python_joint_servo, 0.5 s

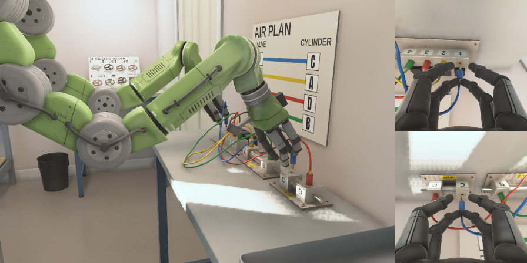R joints 2 9 34 83 141 119 48, 643 -212 90, 50 1 -87, 0 100 0, 26, tips 18 -21 146, 18 21 146, -18 10 147, -18 -7 146. L joints 4 8 39 78 142 118 47, 648 228 90, 49 0 -87, 0 100 0, 25, tips 18 21 146, 18 -21 147, -18 -11 147, -18 6 146. Torso joints 632. Base. Camera 253 -830 321, 27 93 -24, 96 -28 -1
right.servo_j([0.038, 0.160, 0.599, 1.454, 2.461, 2.080, 0.833])
right.gripper.move(0.026)
right.move_thumb(0.018, -0.021, 0.146)
right.move_index(0.018, 0.021, 0.146)
right.move_middle(-0.018, 0.010, 0.147)
right.move_ring(-0.018, -0.007, 0.146)
left.servo_j([0.065, 0.147, 0.678, 1.359, 2.478, 2.055, 0.828])
left.gripper.move(0.025)
left.move_thumb(0.018, 0.021, 0.146)
left.move_index(0.018, -0.021, 0.147)
left.move_middle(-0.018, -0.011, 0.147)
left.move_ring(-0.018, 0.006, 0.146)
torso.move(0.632)
base.move(0.000, 0.000, 0.000)

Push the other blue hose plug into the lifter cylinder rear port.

right.servo_j([0.026, 0.149, 0.586, 1.460, 2.460, 2.056, 0.857])
right.gripper.move(0.027)
right.move_thumb(0.018, -0.022, 0.146)
right.move_index(0.018, 0.022, 0.146)
right.move_middle(-0.018, -0.036, 0.110)
right.move_ring(-0.018, 0.037, 0.109)
left.servo_j([0.063, 0.154, 0.666, 1.342, 2.477, 2.053, 0.826])
left.gripper.move(0.026)
left.move_middle(-0.018, 0.035, 0.111)
left.move_ring(-0.018, -0.038, 0.109)
